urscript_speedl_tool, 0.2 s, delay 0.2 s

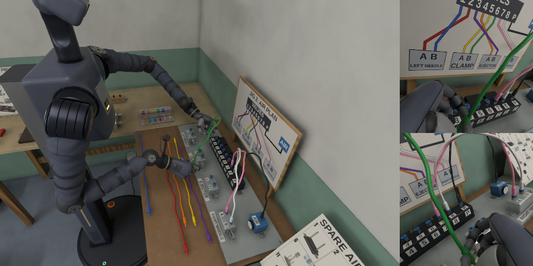R 6 744 673, 51 62 60, 78 -4 -63, 1, tips 18 35 106, 19 56 108, 7 45 63, -10 43 56, -22 42 51. L 75 701 844, 13 60 -79, -99 3 -15, 1, tips 17 -35 106, 19 -56 108, 6 -45 63, -11 -43 56, -22 -42 51. Base. Camera 843, 3 63 78, 100 -4 0

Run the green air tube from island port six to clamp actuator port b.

speedl(in_tool([0.063, -0.081, 0.012, -0.17, 0.23, 0.20]), a=5) # right
rq_move(255) # right
set_thumb([0.000, 0.000, 0.000]) # right
set_index([0.000, 0.000, 0.000]) # right
set_middle([0.000, 0.000, 0.000]) # right
set_ring([0.000, 0.000, 0.000]) # right
set_little([0.000, 0.000, 0.000]) # right
speedl(in_tool([0.084, -0.132, 0.158, -0.12, 0.24, 0.00]), a=5) # left
rq_move(255) # left
set_thumb([0.003, -0.019, -0.013]) # left
set_index([0.006, 0.018, -0.013]) # left
set_middle([0.000, 0.000, 0.000]) # left
set_ring([0.000, 0.000, 0.000]) # left
set_little([0.000, 0.000, 0.000]) # left
set_base([0.000, 0.000, 0.00])
